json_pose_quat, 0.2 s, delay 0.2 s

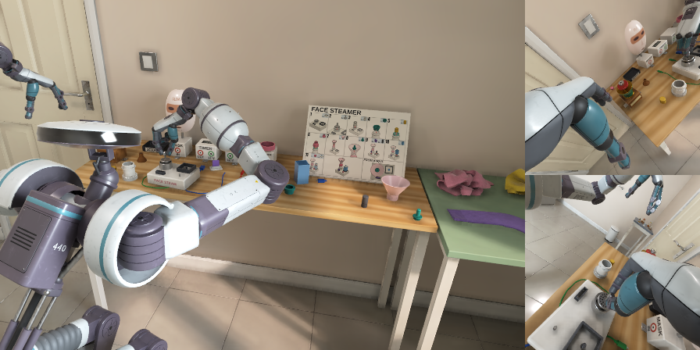R 653 167 116, -4 6 -100, -35 94 7, 0, tips 22 45 153, 24 74 154, 9 56 78. L 447 556 275, 0 0 -100, -100 0 0, 119, tips 21 14 152, 30 -130 154, 6 -130 154. Base. Camera -417 -834 722, 79 41 -44, 47 -88 3
{"right": {"position": [0.653, 0.167, 0.116], "rotation": [0.015, 0.176, -0.984, -0.031], "gripper": 0.000, "thumb": [0.022, 0.045, 0.153], "index": [0.024, 0.074, 0.154], "middle": [0.009, 0.056, 0.078]}, "left": {"position": [0.447, 0.556, 0.275], "rotation": [0.000, -0.707, 0.707, 0.000], "gripper": 0.119, "thumb": [0.021, 0.014, 0.152], "index": [0.030, -0.130, 0.154], "middle": [0.006, -0.130, 0.154]}, "base": [0.000, 0.000, 0.000]}

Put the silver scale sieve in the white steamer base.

{"right": {"position": [0.653, 0.166, 0.106], "thumb": [0.023, 0.053, 0.150], "index": [0.025, 0.066, 0.152]}}
